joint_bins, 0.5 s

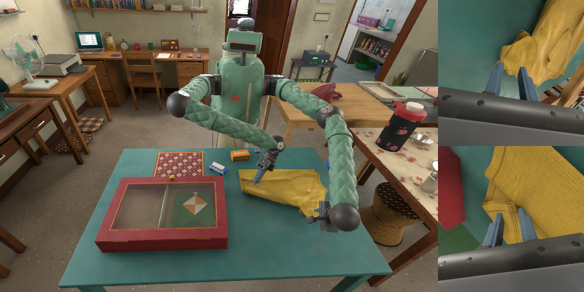R joints 106 16 -113 107 -110 97 46, 753 9 28, 45 -46 -77, -54 54 -64, 26. L joints 99 15 -123 41 127 -111 -77, 965 230 41, -56 8 -83, -82 12 57, 26. Torso joints 479. Base. Camera 1438 -238 813, -77 6 -63, 5 100 3

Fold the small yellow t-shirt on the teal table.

127 130 127 127 126 126 126 60 127 131 129 135 127 132 131 60 128 128 128 128
